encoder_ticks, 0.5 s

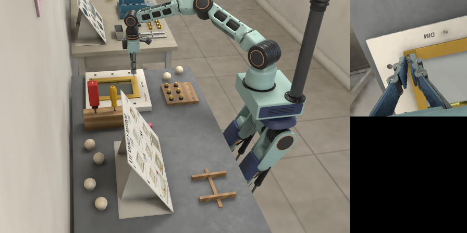R joints 59 68 50 58 -49 72 -16, 550 -394 78, 0 0 -100, -1 100 0, 8. Torso joints 375. Base. Camera 754 1397 1109, -19 -78 -59, -98 21 3
2718,2824,2622,2709,1494,2872,1867,8,375,0,0,2048

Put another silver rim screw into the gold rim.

2719,2831,2615,2719,1491,2856,1871,0,375,0,0,2048
